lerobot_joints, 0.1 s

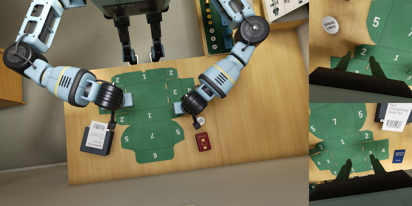R joints 119 26 -88 89 -83 93 -116, 523 -102 1047, 0 4 -100, 0 -100 -4, 55. L joints 114 29 -103 82 -83 74 -128, 565 148 924, 1 -10 -99, 1 -99 10, 55. Torso joints 446. Base. Camera 635 16 1827, -13 1 -99, 14 99 0
{"right_j1.pos": 119.1, "right_j2.pos": 26.0, "right_j3.pos": -87.5, "right_j4.pos": 89.4, "right_j5.pos": -82.6, "right_j6.pos": 93.5, "right_j7.pos": -116.1, "right_grip.pos": 50, "left_j1.pos": 114.4, "left_j2.pos": 29.4, "left_j3.pos": -102.6, "left_j4.pos": 82.2, "left_j5.pos": -82.8, "left_j6.pos": 74.1, "left_j7.pos": -128.2, "left_grip.pos": 50, "t1.pos": 445.6, "forward.pos": 0.0, "left.pos": 0.0, "turn_left.pos": 0.0}

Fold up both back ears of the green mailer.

{"right_j1.pos": 115.6, "right_j2.pos": 30.1, "right_j3.pos": -88.4, "right_j4.pos": 88.7, "right_j5.pos": -85.4, "right_j6.pos": 90.5, "right_j7.pos": -121.2, "right_grip.pos": 50, "left_j1.pos": 114.4, "left_j2.pos": 29.6, "left_j3.pos": -102.7, "left_j4.pos": 82.5, "left_j5.pos": -82.9, "left_j6.pos": 73.9, "left_j7.pos": -128.1, "left_grip.pos": 50, "t1.pos": 445.7, "forward.pos": 0.0, "left.pos": -0.2, "turn_left.pos": 0.0}
